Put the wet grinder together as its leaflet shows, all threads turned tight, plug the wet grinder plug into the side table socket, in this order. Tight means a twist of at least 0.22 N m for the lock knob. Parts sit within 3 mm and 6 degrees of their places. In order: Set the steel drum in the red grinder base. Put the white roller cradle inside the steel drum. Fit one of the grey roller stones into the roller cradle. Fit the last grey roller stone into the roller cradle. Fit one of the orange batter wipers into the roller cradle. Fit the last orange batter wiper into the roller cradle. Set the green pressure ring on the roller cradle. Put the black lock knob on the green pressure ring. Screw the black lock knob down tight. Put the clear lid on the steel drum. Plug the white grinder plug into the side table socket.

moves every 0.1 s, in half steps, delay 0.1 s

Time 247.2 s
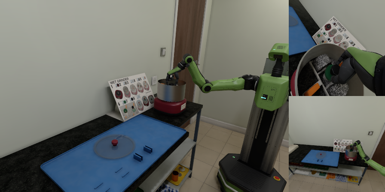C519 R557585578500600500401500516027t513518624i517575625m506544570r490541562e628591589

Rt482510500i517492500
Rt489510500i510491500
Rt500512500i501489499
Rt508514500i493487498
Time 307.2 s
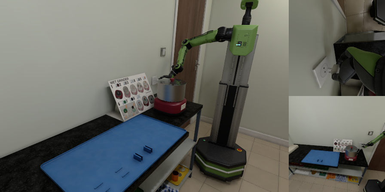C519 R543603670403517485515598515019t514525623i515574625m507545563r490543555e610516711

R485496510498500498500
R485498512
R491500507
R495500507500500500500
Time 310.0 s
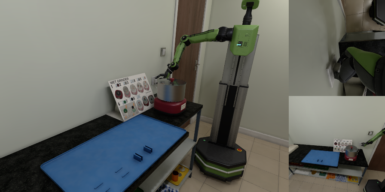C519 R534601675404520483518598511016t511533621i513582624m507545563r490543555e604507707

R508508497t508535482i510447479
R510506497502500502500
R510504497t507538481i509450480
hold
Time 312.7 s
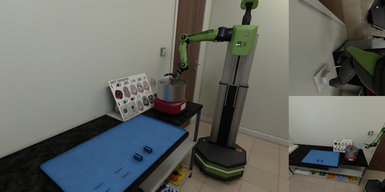C519 R559598675402520495518596522042t515508625i515586626m507544574r490541566e603504706

R548488500504506500500
R518496500
hold
hold
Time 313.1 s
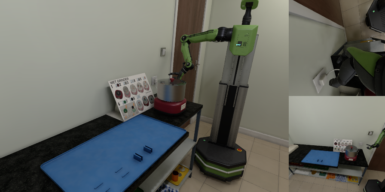C519 R568596676402520499519595523042t515508625i515586626m507544574r490541566e605506709

hold
hold
hold
hold
hold
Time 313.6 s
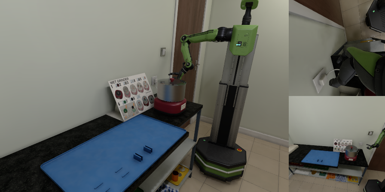C519 R568597675402520499519595523042t515508625i515586626m507544574r490541566e605506709

hold
hold
hold
hold
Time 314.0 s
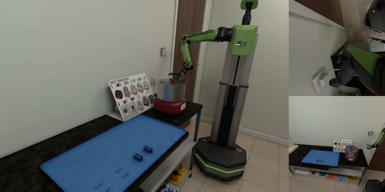C519 R568597675402520499519595523042t515508625i515586626m507544574r490541566e605506709

hold
hold
hold
hold
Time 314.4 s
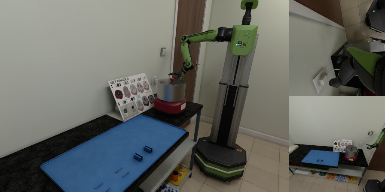C519 R568597675402520499519595523042t515508625i515586626m507544574r490541566e605506709

done
